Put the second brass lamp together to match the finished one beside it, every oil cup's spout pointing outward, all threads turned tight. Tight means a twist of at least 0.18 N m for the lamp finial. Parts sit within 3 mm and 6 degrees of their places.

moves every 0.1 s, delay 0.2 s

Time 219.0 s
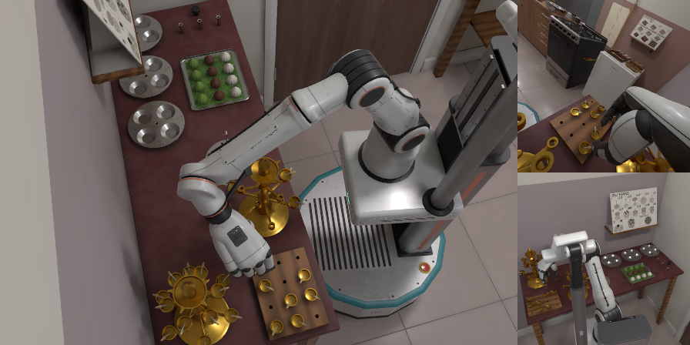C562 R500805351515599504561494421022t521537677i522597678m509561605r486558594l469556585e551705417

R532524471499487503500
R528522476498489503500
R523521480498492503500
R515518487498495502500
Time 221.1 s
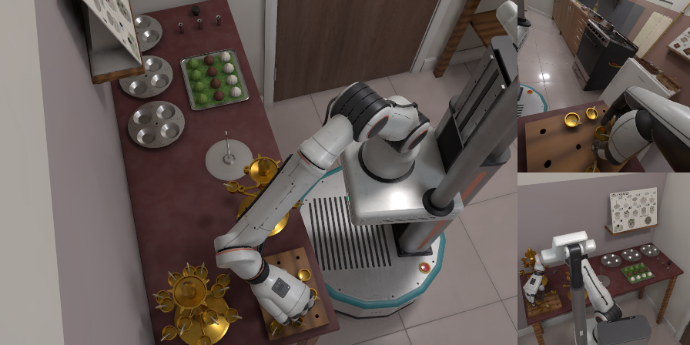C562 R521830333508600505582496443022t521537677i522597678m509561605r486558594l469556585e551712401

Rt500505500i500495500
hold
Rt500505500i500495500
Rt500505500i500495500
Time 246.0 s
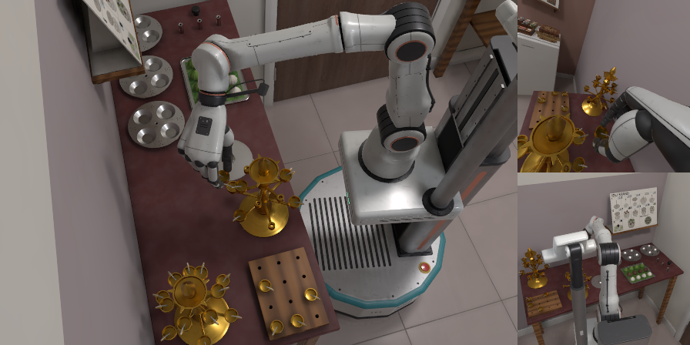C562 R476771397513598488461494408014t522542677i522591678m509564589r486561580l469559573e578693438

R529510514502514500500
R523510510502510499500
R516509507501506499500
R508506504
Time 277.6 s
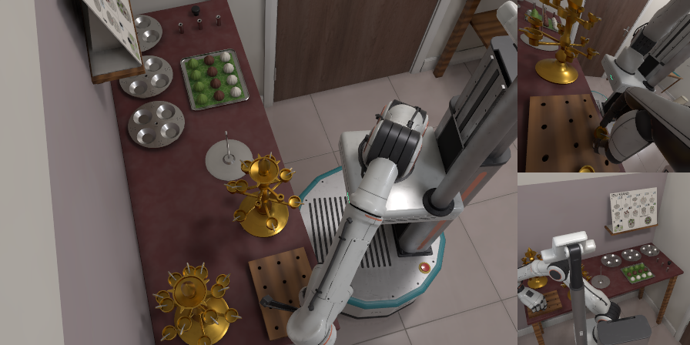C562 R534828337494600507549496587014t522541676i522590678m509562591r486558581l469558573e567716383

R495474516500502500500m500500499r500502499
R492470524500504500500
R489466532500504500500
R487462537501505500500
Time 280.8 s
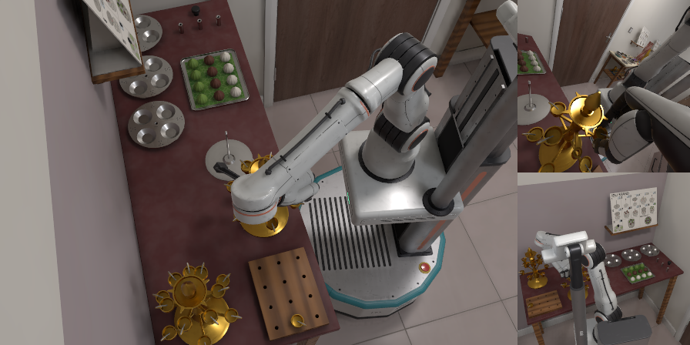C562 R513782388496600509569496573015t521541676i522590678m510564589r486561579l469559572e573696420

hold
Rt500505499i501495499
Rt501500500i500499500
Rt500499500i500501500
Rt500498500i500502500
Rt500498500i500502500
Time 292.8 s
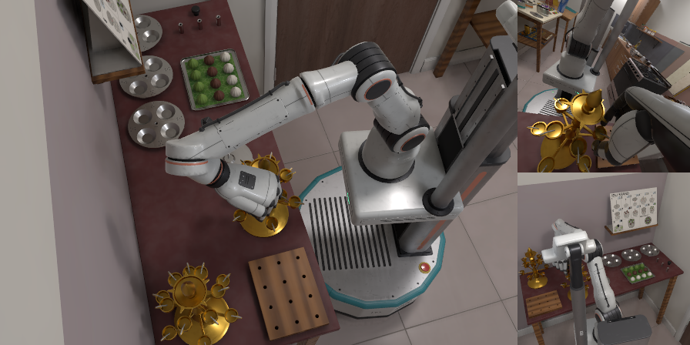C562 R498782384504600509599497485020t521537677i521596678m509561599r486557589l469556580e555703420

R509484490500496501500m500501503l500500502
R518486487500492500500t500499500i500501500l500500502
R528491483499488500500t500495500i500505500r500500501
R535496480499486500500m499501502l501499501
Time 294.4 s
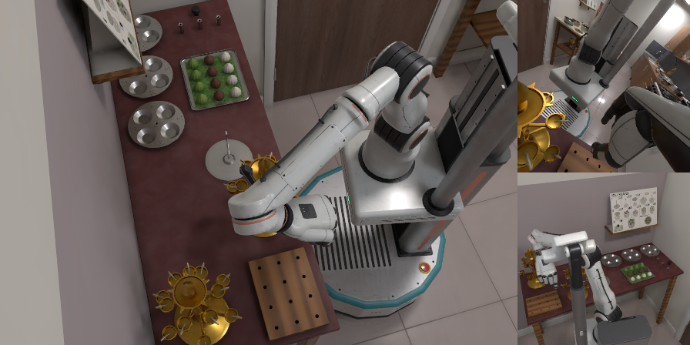C562 R527781365501600505596498528028t521532677i522601678m509561605r486557594l470555585e570697416

hold
hold
hold
hold
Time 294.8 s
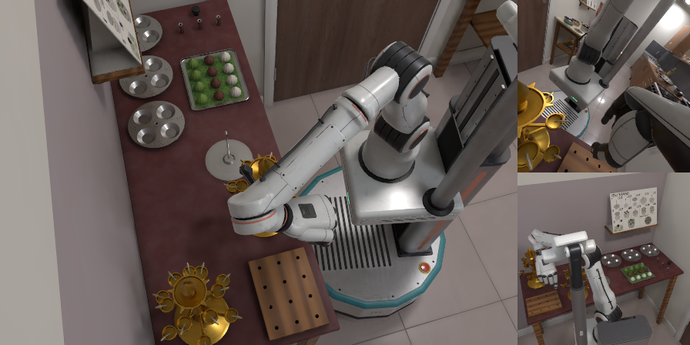C562 R527781365501600505596498528028t521532677i522601678m509561605r486557594l470555585e570697416

hold
hold
hold
hold
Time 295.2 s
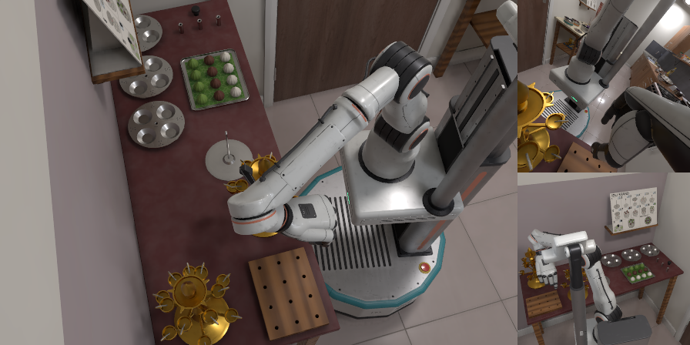C562 R527781365501600505596498528028t521532677i522601678m509561605r486557594l470555585e570697416

done
